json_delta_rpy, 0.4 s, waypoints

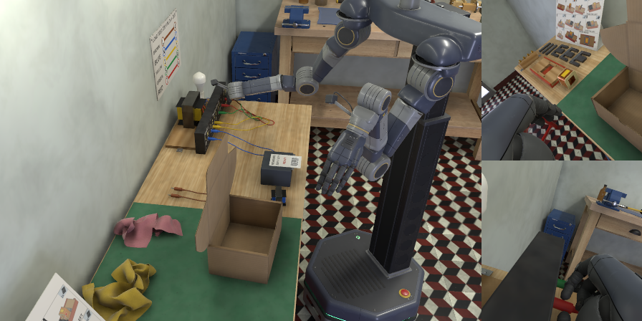R 388 -705 29, 14 -44 -88, -59 -76 28, 5, tips 12 32 105, 18 61 107, 6 45 63, -10 43 56, -22 41 51. L 449 302 305, 13 -17 -98, -78 -63 0, 96, tips 15 12 123, 21 -106 124, 4 -106 125, -13 -107 122, -28 -104 102. Base. Camera 1039 1193 1089, -29 -77 -57, -93 36 -1

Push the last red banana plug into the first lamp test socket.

{"right": {"position": {"x": -11.2, "y": 6.0, "z": 1.6}, "rotation": {"roll": -0.7, "pitch": -2.1, "yaw": 8.6}, "thumb": {"thumb_x": 1.1, "thumb_y": 0.0, "thumb_z": -0.3}, "index": {"index_x": -0.1, "index_y": 1.1, "index_z": 0.3}, "middle": {"middle_x": 0.0, "middle_y": -0.5, "middle_z": 3.0}, "ring": {"ring_x": 0.0, "ring_y": -0.5, "ring_z": 2.0}, "little": {"little_x": 0.0, "little_y": 0.0, "little_z": 1.0}}, "left": {"position": {"x": -0.9, "y": 0.3, "z": 0.3}, "rotation": {"roll": 0.0, "pitch": -0.1, "yaw": 0.0}}, "base": {"forward": -0.3, "left": 0.1, "turn_left": 0.0}}
